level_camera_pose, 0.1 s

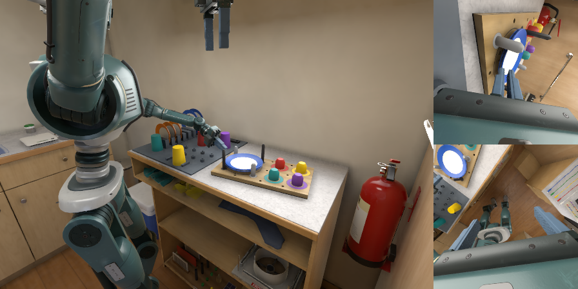R -1 -34 563, 0 100 0, 29 0 -96, 110. L 30 427 1013, 64 47 -61, 34 -88 -32, 7. Base. Camera 1341, -1 37 93, 100 2 0
R500492391500600500529500404110 L508607503564547439534412468007 B500500500

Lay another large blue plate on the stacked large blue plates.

L502601509563550440535413465009
